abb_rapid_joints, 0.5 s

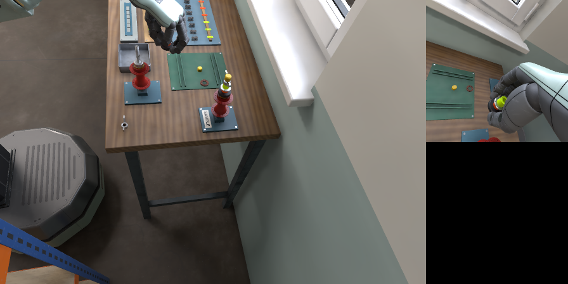R joints -1 11 109 -20 -88 30, 620 -47 955, 0 0 -100, 83 -56 0, 26, tips 18 36 148, 32 79 150, 7 82 149, -14 51 67. Torso joints 724. Base. Camera 529 -666 1467, 23 48 -85, 96 -24 13
MoveAbsJ [-0.7,10.6,109.5,-19.8,-88.3,29.6], vmax, fine, tool0;
g_MoveTo 25.8;
Set_thumb [18.2,35.5,148.1];
Set_index [31.6,79.3,150.1];
Set_middle [7.5,81.5,148.9];
Set_ring [-13.6,51.4,67.5];
Set_torso [724.4];
Set_base [0.0,0.0,0.0];

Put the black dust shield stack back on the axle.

MoveAbsJ [8.3,6.3,124.2,-2.6,-94.0,3.5], vmax, fine, tool0;
g_MoveTo 11.3;
Set_thumb [21.8,51.2,143.4];
Set_index [29.4,66.7,146.4];
Set_middle [7.5,79.3,147.8];
Set_ring [-13.6,51.1,67.2];
Set_base [0.1,0.0,0.0];
